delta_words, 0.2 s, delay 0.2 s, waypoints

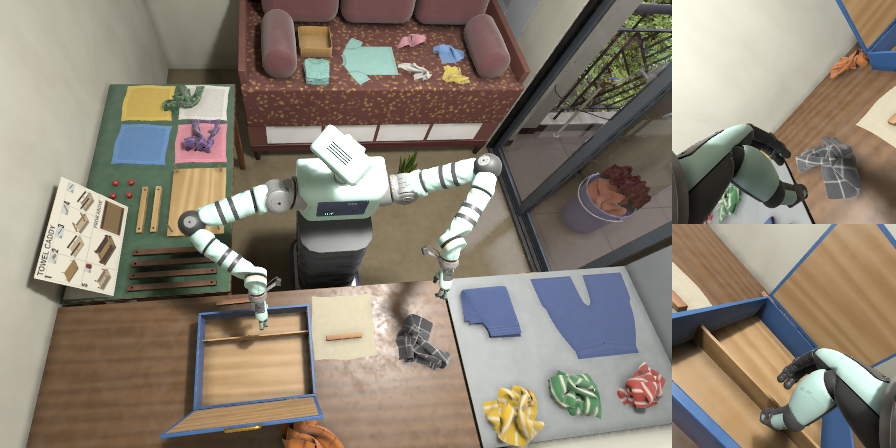R -139 1432 321, 0 100 0, 12 0 -99, 37, tips 13 14 105, 17 64 106, 4 64 105. L 479 1246 399, 0 100 0, -11 0 99, 36, tips 13 -15 105, 18 -64 105, 4 -64 105. Base. Camera 1580, 8 89 45, 100 -9 0

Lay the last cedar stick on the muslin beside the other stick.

R left 80 down 10 away 30 cw 1 close 1t500500500i501500500m499499501 L tipaway 0 open 1t500500500i500500500m500500500 B500500500
